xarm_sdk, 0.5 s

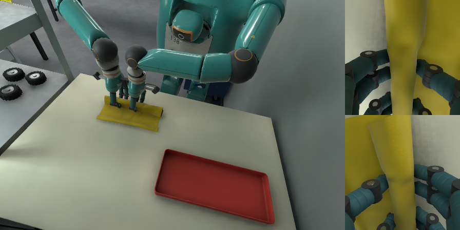R 403 -158 29, -6 5 -100, -98 -18 5, 22, tips 0 -22 145, 12 17 146, -12 18 147. L 388 -90 29, -3 -8 -100, 98 18 -4, 22, tips 0 21 145, 12 -18 147, -12 -17 147. Base. Camera 779 182 552, -61 -18 -77, -40 91 11
right.set_servo_cartesian([402.8, -157.8, 29.1, 177.1, 3.6, -79.7])
right.set_gripper_position(147)
right.move_thumb(0.0, -21.6, 145.1)
right.move_index(11.5, 16.6, 146.1)
right.move_middle(-11.5, 17.9, 146.6)
left.set_servo_cartesian([388.1, -89.9, 28.7, -177.7, 4.0, 100.8])
left.set_gripper_position(146)
left.move_thumb(0.0, 21.2, 145.4)
left.move_index(11.5, -17.8, 146.5)
left.move_middle(-11.5, -17.3, 146.5)
base.move(0.0, 0.0, 0.0)

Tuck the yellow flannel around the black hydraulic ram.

right.set_servo_cartesian([386.1, -161.8, 18.7, 176.9, 3.7, -79.7])
right.set_gripper_position(49)
right.move_thumb(0.0, -2.9, 138.1)
right.move_index(11.5, 2.3, 141.3)
right.move_middle(-11.5, 3.0, 140.8)
left.set_servo_cartesian([371.8, -92.9, 18.1, -177.6, 4.0, 100.7])
left.set_gripper_position(45)
left.move_thumb(0.0, 5.4, 139.5)
left.move_index(11.5, -5.9, 142.6)
left.move_middle(-11.5, -5.4, 142.5)
base.move(0.1, 0.1, 0.0)
